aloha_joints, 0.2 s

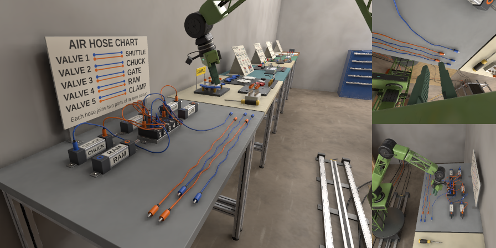R joints 10 29 95 -15 72 -39, 763 -184 180, -28 -19 -94, 57 -82 0, 22. Torso joints 541. Base. Camera 472 704 371, 41 -83 -37, -90 -44 1
[0.177, 0.507, 1.650, -0.255, 1.250, -0.675, 0.21, 0.541, 0.000, 0.000, 0.000]

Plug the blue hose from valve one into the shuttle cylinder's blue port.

[0.184, 0.517, 1.684, -0.367, 1.228, -0.767, 0.21, 0.541, 0.000, 0.000, 0.000]
